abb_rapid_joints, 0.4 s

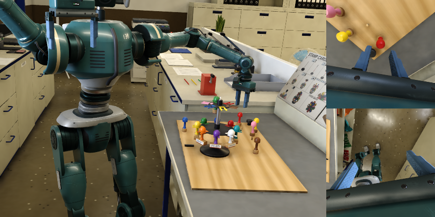R joints -21 135 48 96 -46 100 -143, 388 -269 480, 0 0 -100, 0 -100 0, 110. L joints 79 109 -99 80 98 -71 -122, 201 692 124, 0 -1 -100, -100 1 0, 40. Torso joints 478. Base. Camera 1334 -678 621, -75 58 -30, 60 80 5
T_ROB_R: MoveAbsJ [-21.2,135.5,47.6,96.1,-45.9,99.5,-142.7], vmax, fine, tool0;
T_ROB_R: g_MoveTo 110.0;
T_ROB_L: MoveAbsJ [78.7,109.2,-99.2,79.5,97.9,-71.3,-121.7], vmax, fine, tool0;
T_ROB_L: g_MoveTo 40.4;
Set_torso [478.4];
Set_base [0.0,0.0,0.0];

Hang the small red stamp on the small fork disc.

T_ROB_L: MoveAbsJ [78.5,108.9,-100.2,79.4,97.9,-70.1,-121.6], vmax, fine, tool0;
